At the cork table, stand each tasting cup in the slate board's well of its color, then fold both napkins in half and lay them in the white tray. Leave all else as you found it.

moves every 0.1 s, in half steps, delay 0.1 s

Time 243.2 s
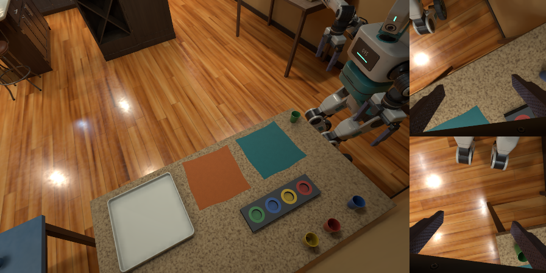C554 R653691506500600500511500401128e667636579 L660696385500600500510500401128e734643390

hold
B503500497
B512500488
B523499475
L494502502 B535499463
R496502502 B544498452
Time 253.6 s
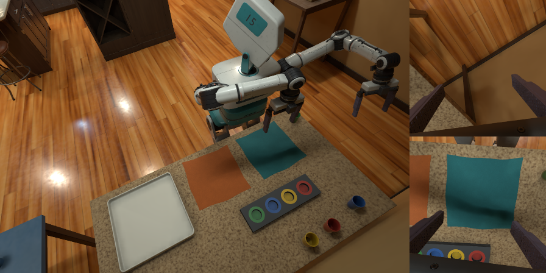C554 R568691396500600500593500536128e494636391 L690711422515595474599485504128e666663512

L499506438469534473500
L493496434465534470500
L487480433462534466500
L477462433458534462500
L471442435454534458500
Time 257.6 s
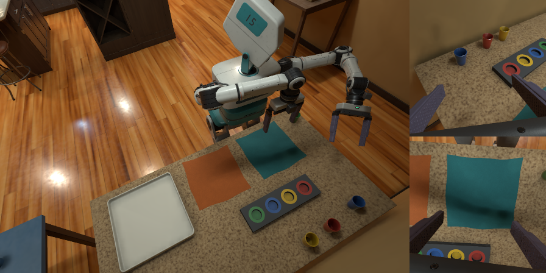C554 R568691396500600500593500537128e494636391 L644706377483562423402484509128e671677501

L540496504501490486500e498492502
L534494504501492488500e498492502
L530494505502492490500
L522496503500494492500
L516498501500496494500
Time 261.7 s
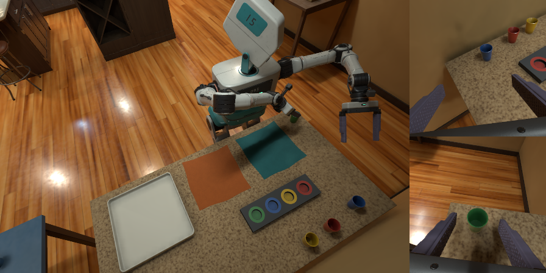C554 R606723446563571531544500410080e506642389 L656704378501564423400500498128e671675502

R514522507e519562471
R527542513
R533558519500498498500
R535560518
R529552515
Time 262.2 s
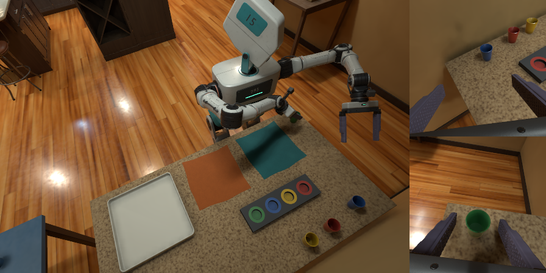C554 R612733449563571532545500411080e513657384 L657704378501564423400500498128e671675502

R523538511
R512520505
hold
hold
R498500498500500500467
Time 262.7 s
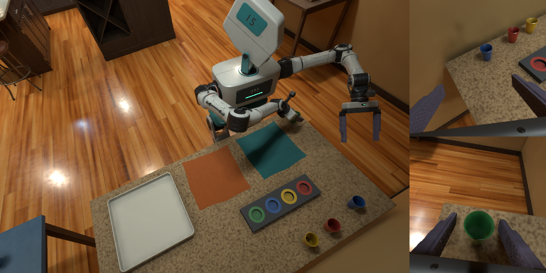C554 R616739451564570532545500411080e520664384 L656704378501564423400500498128e671675502

hold
R500500500
hold
hold
hold
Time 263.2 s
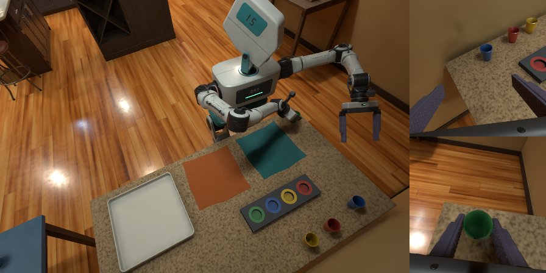C554 R616739451564570532545500411050e520664384 L656704378501564423400500498128e671675502

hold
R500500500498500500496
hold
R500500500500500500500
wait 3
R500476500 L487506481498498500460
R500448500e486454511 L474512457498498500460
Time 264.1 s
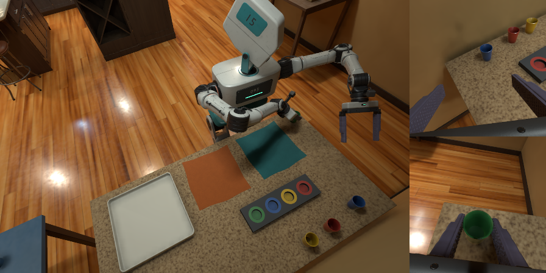C554 R616739451564571531545500411050e520664384 L656704378501564423400500498128e671675502

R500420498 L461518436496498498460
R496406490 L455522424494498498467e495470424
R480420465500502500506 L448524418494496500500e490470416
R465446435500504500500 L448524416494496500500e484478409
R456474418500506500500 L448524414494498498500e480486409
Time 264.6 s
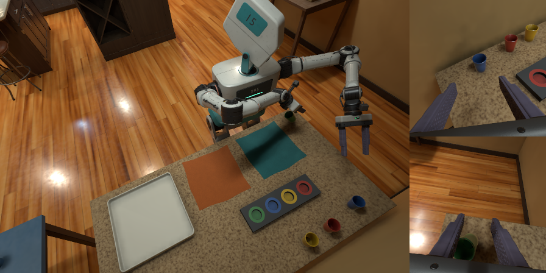C554 R614720448564571531544499410046e511652385 L646709361503561421400500496080e669668485

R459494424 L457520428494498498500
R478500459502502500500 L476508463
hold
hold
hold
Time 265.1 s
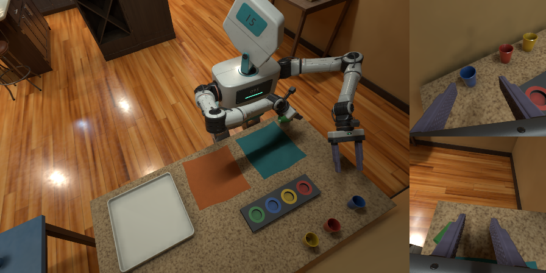C554 R606716433565570529541500409047e497656379 L637713347505559419400501494080e666666469

hold
L500500500 B498500500
B489500500
B474500500
B460500499
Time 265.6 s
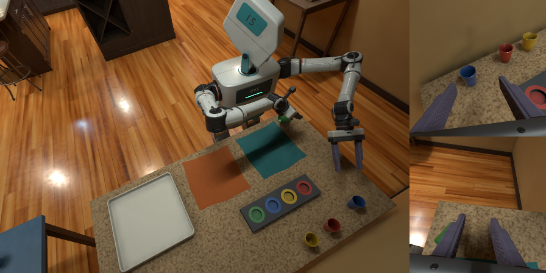C554 R606716435565570529541500409047e497656380 L637713348505559419400500494080e665666471

B454500499
B458500499
B471500500
hold
hold
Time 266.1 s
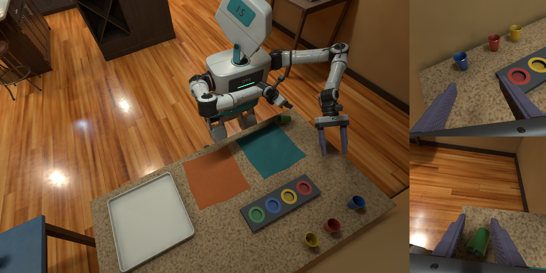C554 R598716455565570529541499409047e489656400 L628712368505558419400501494080e657666490

hold
hold
hold
hold
R500502498500500500533
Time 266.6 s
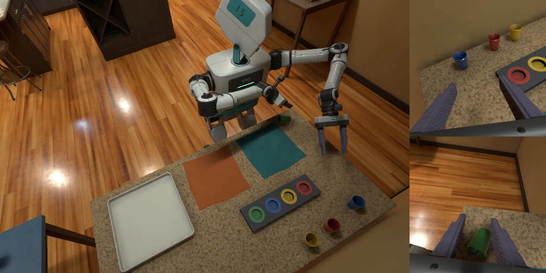C554 R598716454565570529541500409047e489656400 L629713368505559419400500494080e658666490

R496506498498506504500
R492514494498512510500
R488520491497516514500
R485524487495522516500
R483526487495524518500
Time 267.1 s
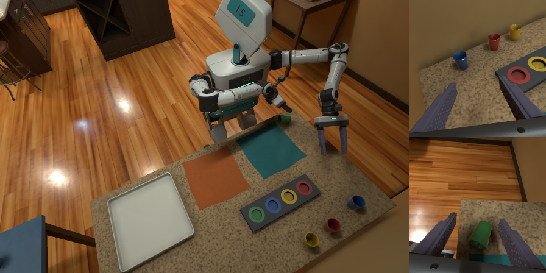C554 R596720453562576521532501405080e490652402 L629713368505559419400500494080e658666490

R481528487495524520500
R481528487495522520500
R483524489495520518500
R488518491497516512500
R492512494498512508500
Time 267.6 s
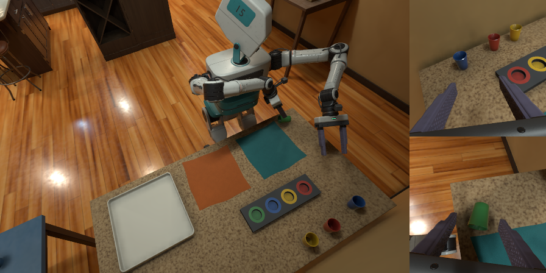C554 R591727449550586506511500401080e496644409 L629713368505559419400500494080e657666490

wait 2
R500500500
hold
R502504500
R510526502500506500500
R518550501500512502500
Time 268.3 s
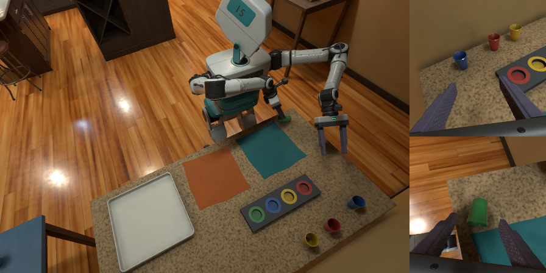C554 R591728449548587504507500400080e498642410 L629713368505559419400500494080e658666490

R522560501500512502500e549508520
R522560501
R518554501
R514544501
R510524500
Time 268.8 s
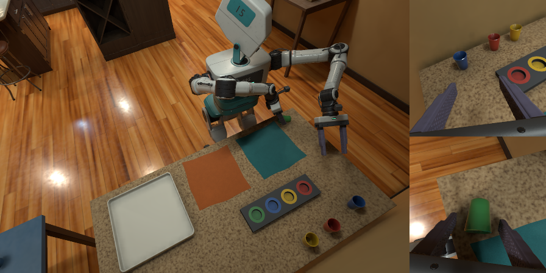C554 R596743449548588500500500400080e509646413 L629713368505559419400500494080e658667490

hold
hold
R498500500500500500465
hold
hold
hold
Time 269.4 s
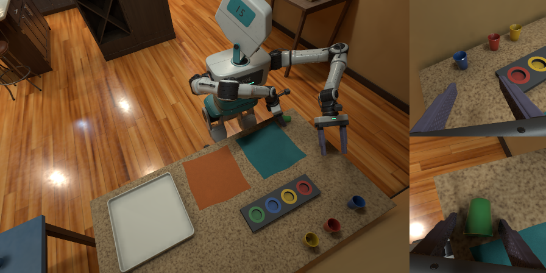C554 R597746449548588501500500400080e511648413 L629713368505559419400500494080e657667490

hold
hold
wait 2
R500500500498500500495
hold
hold
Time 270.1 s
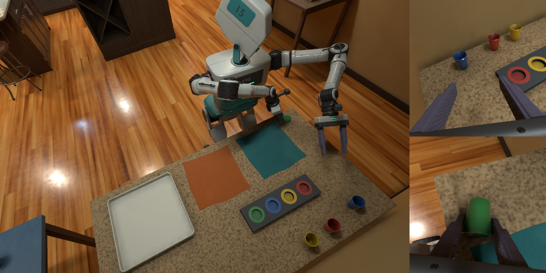C554 R597746449548588500500500400050e511648413 L629713368505559419400500494080e658667490

hold
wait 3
R500476500
R500448498
R493424488498498502500
R483414473496494506500
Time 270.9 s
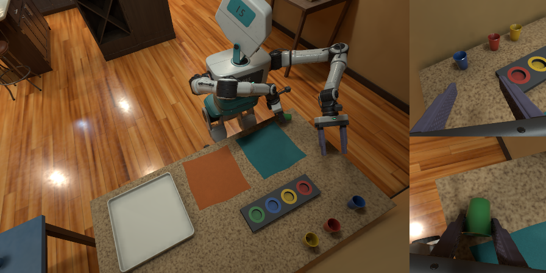C554 R597741449548588500500500400050e509646414 L629713368505559419400500494080e658667490

R470422449491488514500
R457438430485484521500
R450448420483482525500
R448454414483482525500
R446466410483480525500
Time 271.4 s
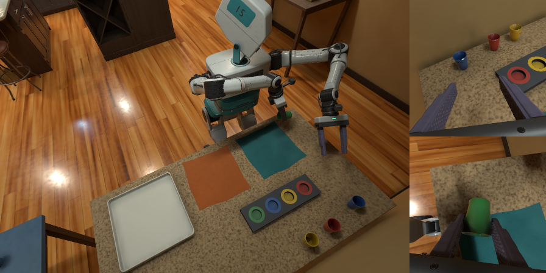C554 R588721434535594495512491401050e496642410 L629713368505559419400500494080e658667490

R444480406481480525500
R444492402481482525500e478496495
R444498402481482525500e480496497
R444498402481482523500
R442500402481482523500
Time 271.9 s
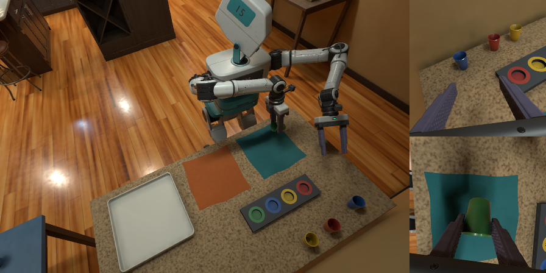C554 R573716409515598485533481408050e489642408 L629713368505558419400500494080e658666490

R442500402483482525500
R444498402483482525500
R448498406481480525500
R450498412481480525500
R455498422481482525500e498496502
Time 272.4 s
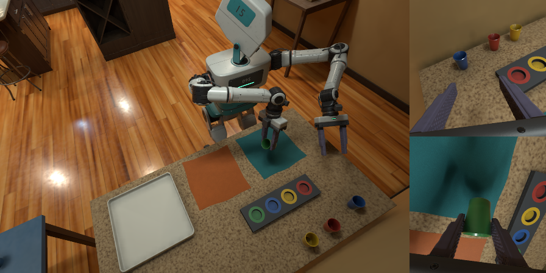C554 R557716382497595470554476419050e484644405 L629713368505559419400500494080e658667490

R459498430481482523500e500494504
R463496434481480525500
R463494434481480525500
R463494434481480525500
R461494432483480525500
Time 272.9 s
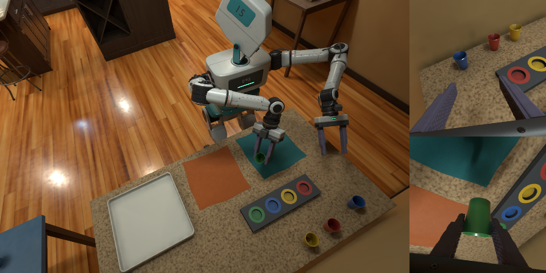C554 R546715363483586452573479435050e484644406 L629713368505559419400500494080e658667490

R463496432483480525500
R465496433481480525500
R465494435481480525500
R465494435481480525500
R465494435483482523500
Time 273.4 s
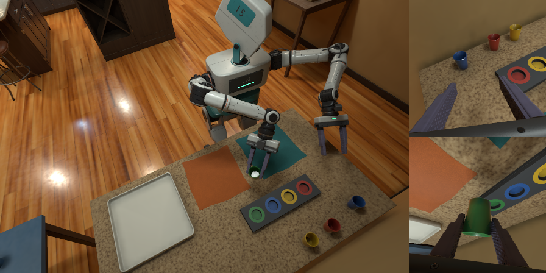C554 R535714344475572435588489453050e483644405 L629713368505559419400500494080e658667490

R469494441485484521500e481516487
R476496457489488517500e483518487
R487498473492490510500
R493498486
hold
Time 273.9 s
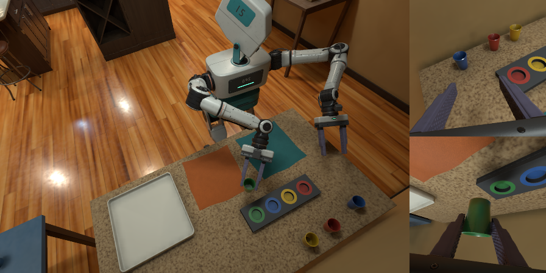C554 R528713331473559423594500467050e479647403 L629713368505559419400500494080e658666490

R500498500498500500500
hold
hold
B502500500
B510500500
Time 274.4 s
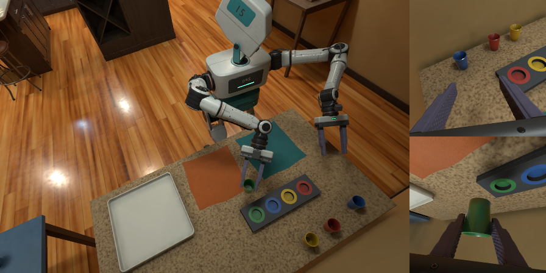C554 R528713330474557423595500467050e479647403 L629713368505559419400500494080e658666490

B525500500
R502504498 B539500500
B546500500
B543500500
B531500500
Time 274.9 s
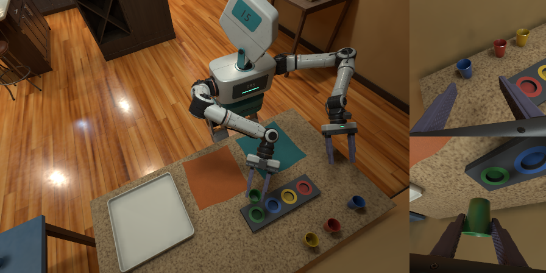C554 R533713316474558423595500467050e484647389 L634713354505559419400500494080e663666476

B514500501
hold
hold
hold
hold
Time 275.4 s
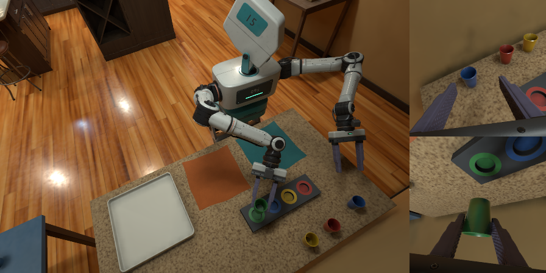C554 R537713309474557423595500468050e487647381 L637713347505558419400500494080e666666469

hold
hold
R500522502e498518490 L489506482498500500500
R500544502e497538480 L476512461
R500560500e503540480 L463518442496498500500
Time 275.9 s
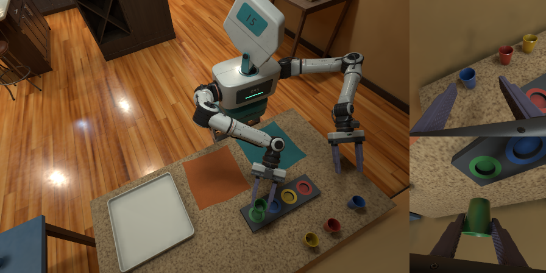C554 R537716309474558423595500467050e487649380 L636714344505558419400500494080e665667468

R500560500 L459520430494496498500
R502552502 L455524426494496498500
R500542502 L453524424494498500500
R500522502 L453524424494498500500e453520428
L455522424494496500500e447520430
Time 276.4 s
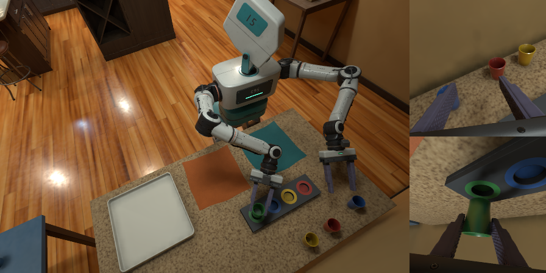C554 R537730309473557423595500467050e489657376 L624720325507554416400500492080e656670448

L455522426494496500500e443522434
L457520432494498498500
L468514447494498498500
L480508465
L491504482
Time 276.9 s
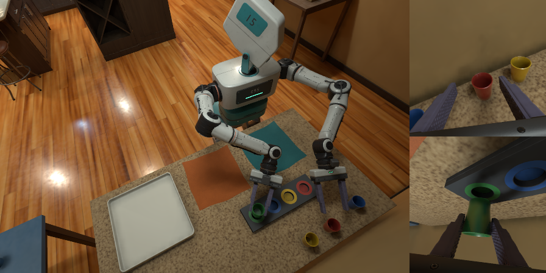C554 R537730309474558423595500467050e489657376 L613725307510551414401500489080e642676431

hold
R500500500
hold
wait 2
R502516500 L501518486
R504532500e506528490 L503536470
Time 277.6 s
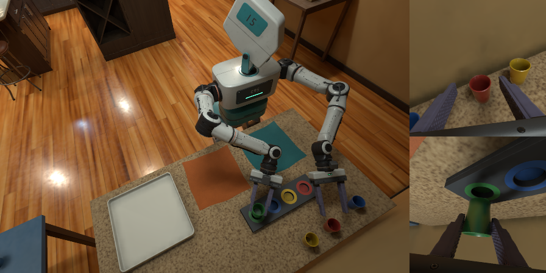C554 R537730309474558423595500467050e489657376 L612725306510550414401500489080e640677430

R502538500e499540486 L504550458
R498532500500500500518e498532490 L504550454498502500500
R498518500 L502544460
R500508500 L503532472
L501516486
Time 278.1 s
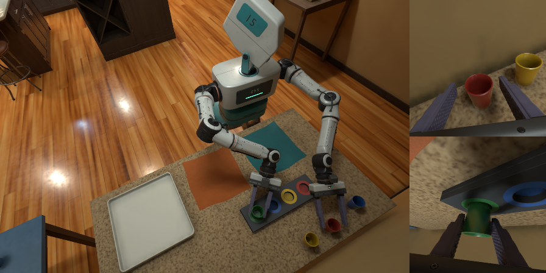C554 R537738309474557423595500467050e489664374 L613737296509550414401500490080e630686423

hold
hold
L500498498500500500466
L500500498
hold
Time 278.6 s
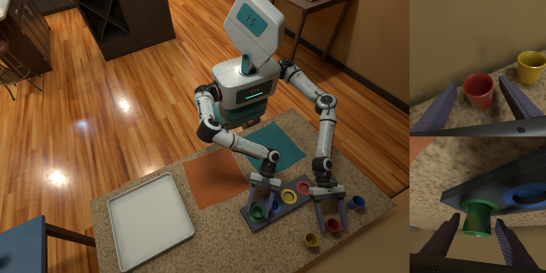C554 R537738309474558423595500468068e489664374 L614739294509550414401500490080e628688422

hold
hold
hold
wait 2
R500474500 L500476500
R502444500500500500512 L500450500
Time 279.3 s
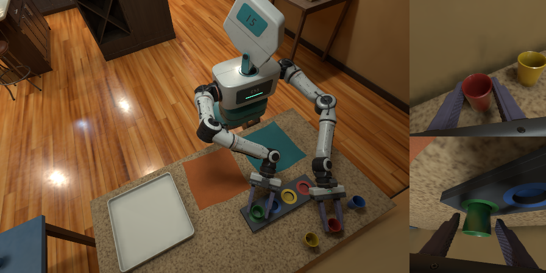C554 R537738309474558423595500468068e489664374 L613739294509550414401500490050e628688422

R504422496498502494500 L500422502e506450504
R508420490497506486500 L498412508
R513440483494516464500 L491420530500504500500
R517464481491526440500 L478440555500512500500
R519476477489530430500 L471466575500516500500
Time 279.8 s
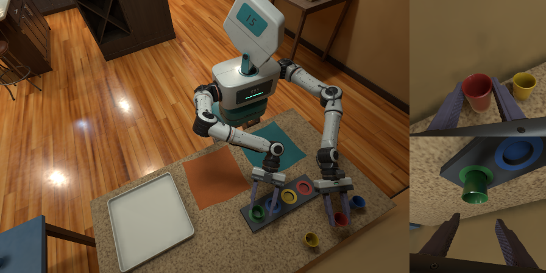C554 R539720307477559423592486462068e485657376 L612721296508550414400500491050e632676425

R521478473489530430500 L468488589502516502500
R525480473489528430500 L466500596502518502500e565482559
R525482473489528430500 L464504596500520500500e559488559
R525484475489530430500 L464510594500520500500e553496558
R527488477489530430500 L466518590500518500500e544508550
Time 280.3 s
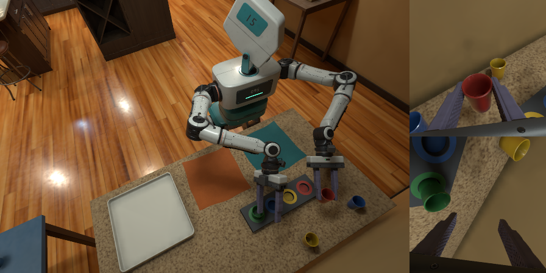C554 R545714300495560421550432446080e477662375 L604716320494550413400500507050e650670440

R533492479493530430500 L473538571502518500500e536518540
R539500480499528430500 L478554551502518502500e527530529
R549510484507528432500 L487554531502514502500e519530519
R558518487513528431500 L493544516500508500500e510524510
R564526493515526429500 L496524506500504500500e502516500
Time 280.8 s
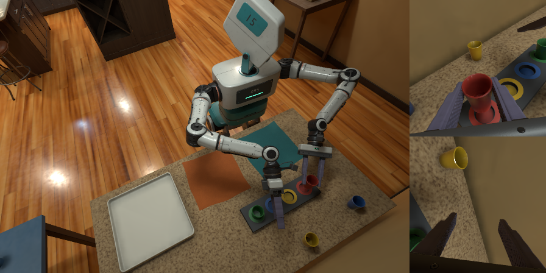C554 R555713295510557418482420442080e477670372 L598726337481550416402499522050e659676450

R564530495517526429500 Le502504502
R566530495517526429500 L500500500
R568530495515526431500
R564528495515526431500
R560526495515524435500
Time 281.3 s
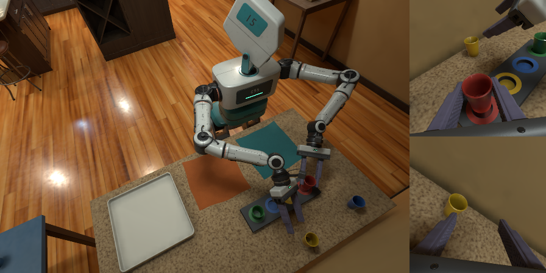C554 R573721293528557422426461445080e483683371 L597729338479550416403499524050e659677450

R546520496512518449500
R532512499506512466500
R516504499503506482500
hold
hold
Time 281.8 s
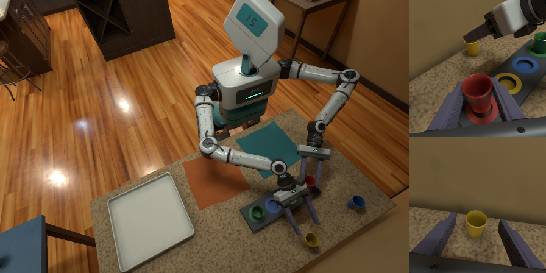C554 R584726292538551422410500456080e488693371 L597729338479550416403499524050e659677450

hold
hold
R507518486 L498516498
R515536471 L498532498
R520550463498500502500 L500538496
R522548459 L500532498500500500518
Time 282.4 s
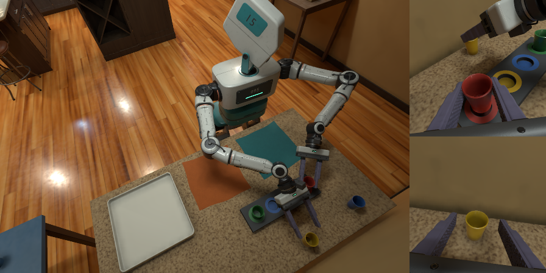C554 R585730289538551423410500456080e491694371 L597732338479550416403499524050e659680449

R518542465 L498518500
R513532473 L500506502
R507518486
L500500500
hold
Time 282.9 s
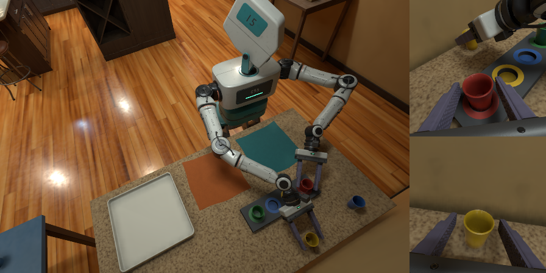C554 R589740281538550422410499456080e501699374 L597737338479550416403499524068e659684449

R498498500500500498467
hold
R500500500500500500500
hold
hold
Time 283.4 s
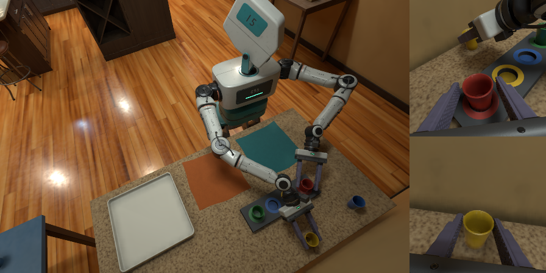C554 R589739281538550422410500456051e501699374 L597737337479550416403499524068e659684449

hold
R502502500500500500496
hold
hold
R500476500e496480496 L500478500
R500450500 L502450500500500500512e500454506
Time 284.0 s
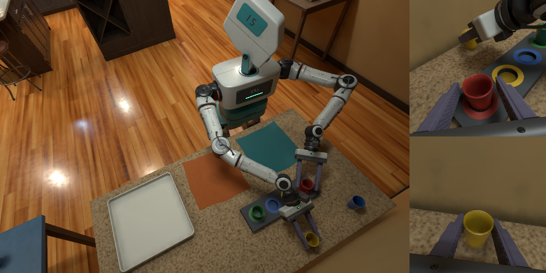C554 R589739281538550422410500456051e501699374 L597737338479550416403499524068e659684449

R498420502 L512428499
R496408508 L530424495504498498500
R493418532500506500500 L562450487510494498500
R487442563500512500500 L585484484514492497500e495446514
R482470583500516500500 L599502484516490497500e494460510
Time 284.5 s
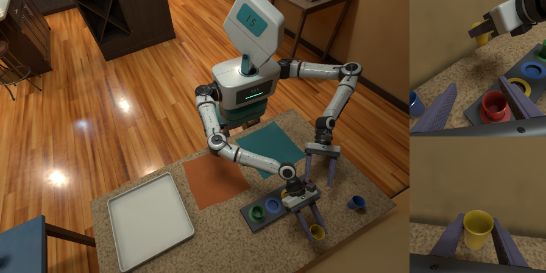C554 R588719286536550421409500458051e498689372 L607721336482554418402500521080e659669452

R478490593500516500500 L601504484514490497500e496476506
R478500597500518500500 L601508484514490497500
R478502597500520500500 L601508482516490497500
R478508599502520500500 L597508484516490497500
R478518595502520500500e516498501 L589506486514492497500
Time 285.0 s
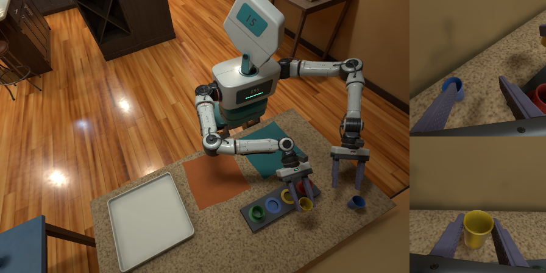C554 R583716311523549416404500473051e492687371 L634722330491565425401500512080e658664453

R481536577500518500500e524492503 L570506489510494498500
R486552555500518500500e530488505 L546504492506494500500
R491554532500514500500e528488505 L522502495e496496494
R495544516502508500500e522490505 Le498502496
R498524506502504500500e508494502 L502500500500500498500
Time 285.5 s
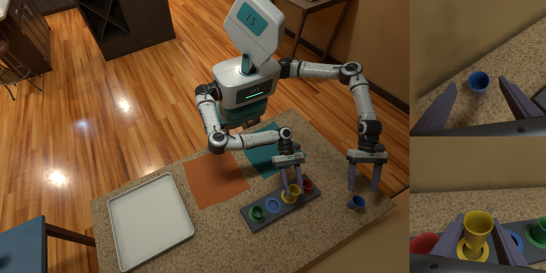C554 R579727327511549414401500488051e498685372 L648724328494570429400499507080e657667451

hold
R500502502
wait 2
R500498500
L500498500
R500498500 L500498500
